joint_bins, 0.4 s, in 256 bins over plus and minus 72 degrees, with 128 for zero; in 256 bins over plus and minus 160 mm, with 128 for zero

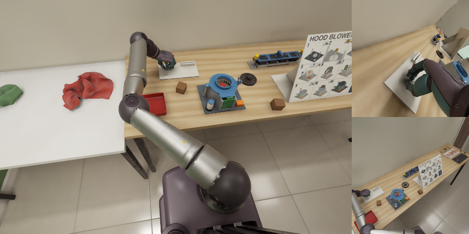R joints -44 86 -88 47 47 80 76, 710 107 23, 2 -6 -100, 24 -97 6, 8, tips 16 38 122, 24 61 124, 6 61 124, -10 40 60, -21 40 55. Torso joints 656. Base. Camera 11 147 646, 51 -7 -86, -13 -99 0

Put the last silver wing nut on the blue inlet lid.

128 125 127 128 126 130 126 0 128 129 129 128 128 128 128 128 128 128 129 127 128 129 126 128 128 128 128
